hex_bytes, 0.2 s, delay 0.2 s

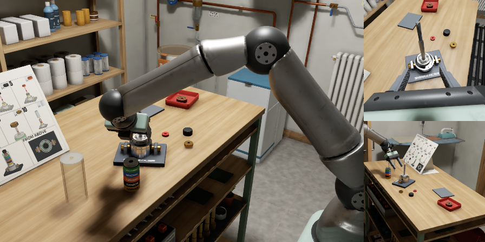R -124 525 932, 10 71 70, 99 0 -15, 72. Camera 651, 1 46 89, 100 -3 0

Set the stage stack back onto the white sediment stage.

67382B68C89780276F595
